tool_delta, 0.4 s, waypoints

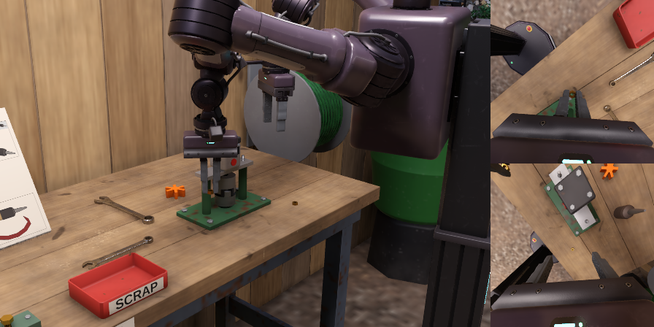R 74 354 1309, 0 100 0, -32 0 95, 76. L -68 448 1115, 0 100 0, -99 0 -10, 12. Base. Camera 578, 0 33 94, 100 -1 0

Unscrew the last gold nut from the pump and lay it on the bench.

R577510491500499582500 L511501583500501519488 B500500500
